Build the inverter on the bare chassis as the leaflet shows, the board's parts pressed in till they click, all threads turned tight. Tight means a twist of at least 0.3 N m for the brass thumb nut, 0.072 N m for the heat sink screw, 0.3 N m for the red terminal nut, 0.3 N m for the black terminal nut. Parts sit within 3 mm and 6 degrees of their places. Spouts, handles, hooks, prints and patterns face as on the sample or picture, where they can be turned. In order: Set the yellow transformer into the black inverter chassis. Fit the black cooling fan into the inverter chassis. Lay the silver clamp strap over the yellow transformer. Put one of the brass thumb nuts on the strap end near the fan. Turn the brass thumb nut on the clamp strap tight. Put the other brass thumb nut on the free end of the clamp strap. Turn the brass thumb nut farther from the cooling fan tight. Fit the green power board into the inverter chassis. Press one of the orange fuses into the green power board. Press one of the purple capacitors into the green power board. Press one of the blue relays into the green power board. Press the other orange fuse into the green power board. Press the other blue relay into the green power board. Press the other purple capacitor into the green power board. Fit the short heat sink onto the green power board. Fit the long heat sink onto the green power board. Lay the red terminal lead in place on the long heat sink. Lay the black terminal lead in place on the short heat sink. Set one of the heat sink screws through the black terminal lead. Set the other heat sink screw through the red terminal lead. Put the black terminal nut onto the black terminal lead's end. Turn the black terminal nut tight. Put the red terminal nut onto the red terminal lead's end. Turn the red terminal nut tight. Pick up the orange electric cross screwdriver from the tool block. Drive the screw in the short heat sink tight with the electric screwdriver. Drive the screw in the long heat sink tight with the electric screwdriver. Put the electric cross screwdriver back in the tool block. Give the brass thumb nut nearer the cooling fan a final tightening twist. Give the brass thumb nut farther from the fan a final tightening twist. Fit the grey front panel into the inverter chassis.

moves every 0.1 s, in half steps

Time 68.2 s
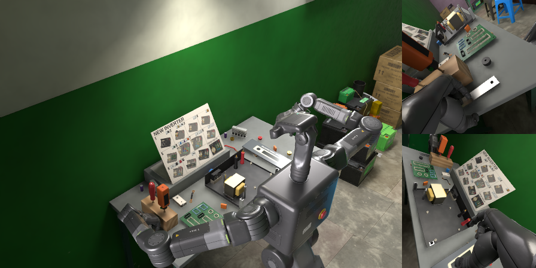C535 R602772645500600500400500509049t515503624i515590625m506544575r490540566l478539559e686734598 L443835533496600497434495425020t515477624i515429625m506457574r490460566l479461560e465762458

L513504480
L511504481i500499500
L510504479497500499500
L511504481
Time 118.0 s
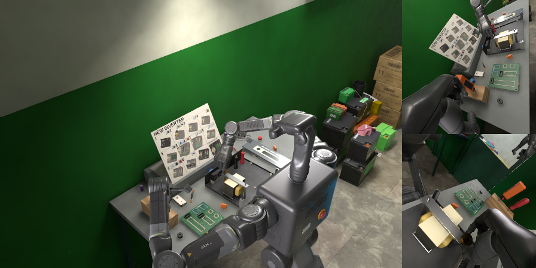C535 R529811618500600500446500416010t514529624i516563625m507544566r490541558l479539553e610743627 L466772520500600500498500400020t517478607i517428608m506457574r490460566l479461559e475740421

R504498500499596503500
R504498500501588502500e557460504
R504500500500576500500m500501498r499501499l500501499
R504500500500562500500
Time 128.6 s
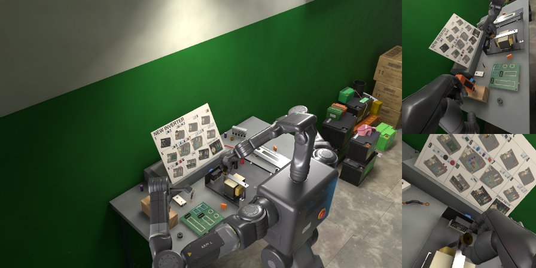C535 R529811618499600500436500577010t515530624i515564625m507545563r490543556l478542551e613738627 L466772520500600500498500400020t517478607i517428608m506457574r490460566l479461559e475740421

R503498498501612497500e403518482
R503498498499612498500
R503500498499612498500e412526471
R503500498499612498500e417510467
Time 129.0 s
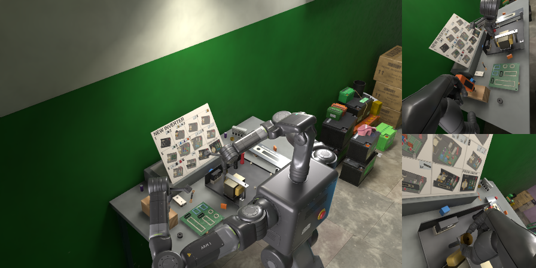C535 R529811618498600500514501599010t515529624i515564625m507545563r490543556l478542551e594743622 L466772520500600500498500400020t517478607i517428608m506457574r490460566l479461559e475741422

R503500498498610497500e417480463
R503500498498610497500e429460463
R503498498499600498500e442462466
R503498498500580500500e459476474
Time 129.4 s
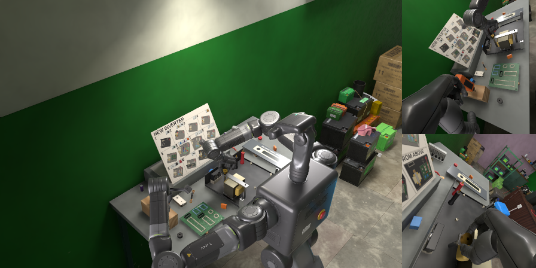C535 R529811618499600500586500551010t516529624i515564625m507545563r490543556l478542551e579737615 L466773520500600500498500400020t517478607i517428608m506457574r490460566l479461559e475741422

R504498500500552500500e471476481
R504498500500524500500
hold
hold
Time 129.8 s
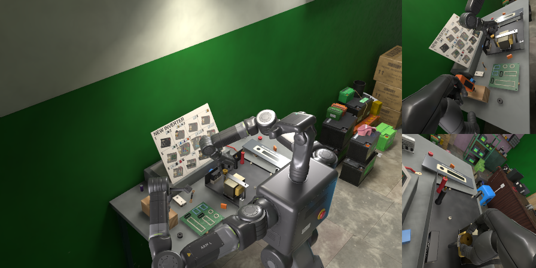C535 R529811618500600501596500529010t516529624i515563625m507545563r490543556l478542551e576734613 L466772520500600500498500400020t517478607i517428608m506457574r490460566l479461559e475740422

R503498501t501511497i502488496
R503498501498496501500t500504499i500495499
R503498501500488500500t500499500i500501500
R503498501500476500500t500499500
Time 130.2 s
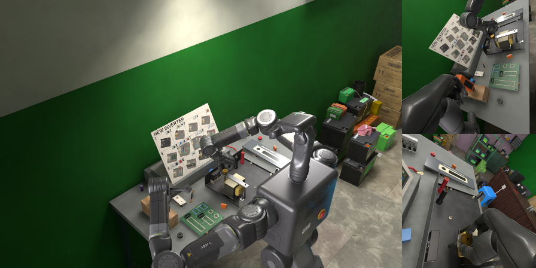C535 R529811618500600500595500531011t516528624i515564625m507545563r490543556l478542551e576733613 L466772520500600500498500400020t517478607i517428608m506457574r490460566l479461559e475740421

R502498499500442500500t500499500i500502500
R503498501501410502500t500498500i500502500e524462511
R504498500501394502500t500497500i500503500
R504498500500390500500
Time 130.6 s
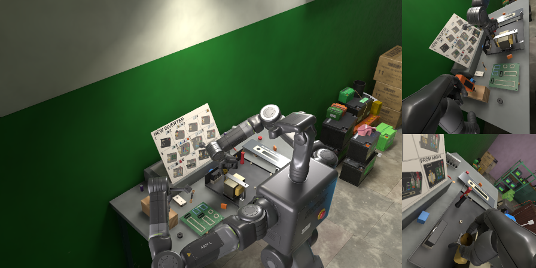C535 R529811618499600500569500573015t516526624i515567625m507545563r490543556l478542551e581727615 L466772520500600500498500400020t517478607i517428608m506457574r490460566l479461559e475740422

R503498501500392500500t500499500i500502500m500499502r500499502l500499501e555466522
R503498501500392500500t499500500m500499506r500499504e569486530
R502498499500392500500i500501500l500498505e588502537
R502498499501392502500t499500500m500500506r500499506l500499504e600518538
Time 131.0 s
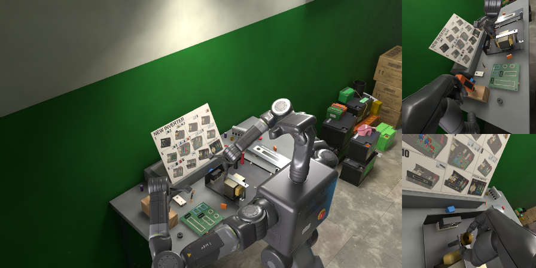C535 R529811618500600500484500599017t515524624i515569625m507544568r490541559l478540553e596724621 L466772520500600500498500400020t517478607i517428608m506457574r490460566l479461559e475741422

R503498501501392502500m499500506e610528534
R504498502501392502500r500499505l501500502
R504500502500396500500r500500502
R503498501500402500500m500500502r500500502l500500502
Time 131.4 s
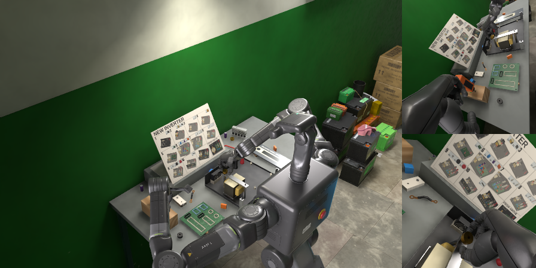C535 R530811618500600500418500557018t515524624i515570625m506544573r490540565l479540557e616726626 L466772520500600500498500400020t517478607i517428608m506457574r490460566l479461559e475740421

R501498502498424501500m500500501l500500502
R500498504499450503500e503470493
R499498503499466503500
R501498502500470500500
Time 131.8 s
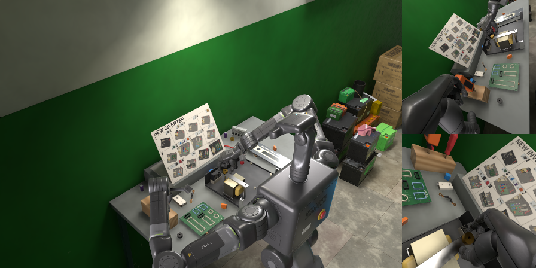C535 R529812617499600500401499516018t515524624i515570625m506543574r490540566l478540559e619721625 L466773520500600500498500400020t517478607i517428608m506457574r490460566l479461559e475741422

R502496503500470500500e476464489
R501498502500470500500l501500501e484480494
R499498503500468500500
R501500502500462500500
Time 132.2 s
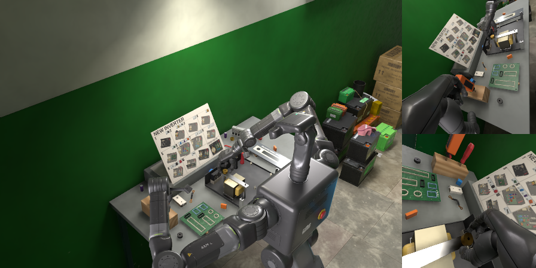C535 R529811618499600500400499497018t515524624i515570625m506543574r490540566l479539559e616718624 L466772520500600500498500400020t517478607i517428608m506457574r490460566l479461559e475740421

R503498501500452500500e545594521
R506500501500448500500
R506500501501448502500
R502498499501436502500
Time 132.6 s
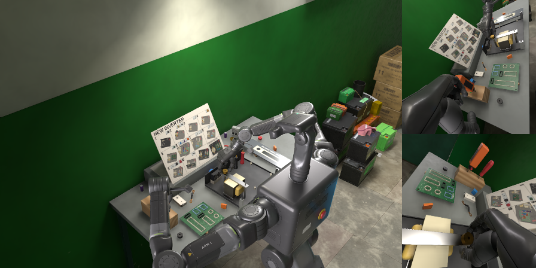C535 R529811618500600500407500463018t515524624i515570625m506543574r490540566l479540560e622734627 L466772520500600500498500400020t517478607i517428608m506457574r490460566l479461559e475740421

R499498498500418500500
R499498498500402500500e430538495
R502500499500394500500
R503498501503390501500e400516481
